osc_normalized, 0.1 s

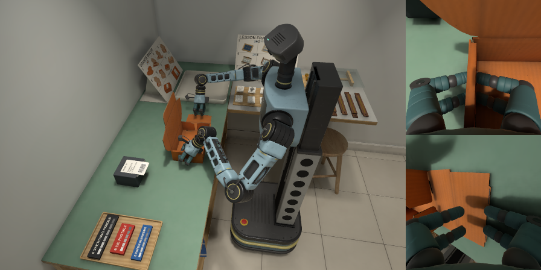R 464 -229 9, 0 51 -86, -1 -86 -51, 27, tips 19 -20 109, 19 23 110, -19 24 111, -19 -20 109. L 494 123 18, 60 7 -80, 3 -100 -7, 3, tips 19 9 106, 19 -10 107, -19 -10 108, -19 9 107. Base. Camera 212 992 1027, 14 -72 -68, -99 -16 -3

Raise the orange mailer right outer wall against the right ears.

[0.005, 0.006, 0.040, 0.030, 0.001, 0.000, 0.77, 0.000, 0.000, 0.000, 0.000, 0.000, 0.000, 0.000, 0.000, 0.000, 0.000, 0.000, 0.000, 0.000, 0.000, 0.000, 0.000, 0.000, 0.000, 1.00, 0.000, 0.000, 0.000, 0.000, 0.000, 0.000, 0.000, 0.000, 0.000, 0.000, 0.000, 0.000, 0.000, 0.000, 0.000]
